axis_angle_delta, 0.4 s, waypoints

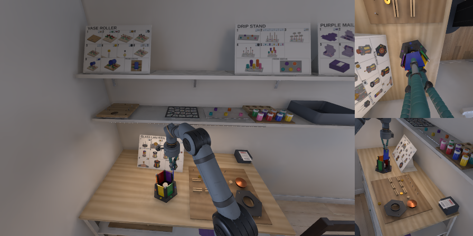R 589 236 243, 0 0 -100, -76 -65 0, 9. Base. Camera 31 174 918, 88 5 -47, 5 -100 0

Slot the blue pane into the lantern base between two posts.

position: 0.0 0.1 -0.6; rotation: 0.80 -0.38 0.46 0.3; gripper: 0.0
base: 0.0 0.0 0.0
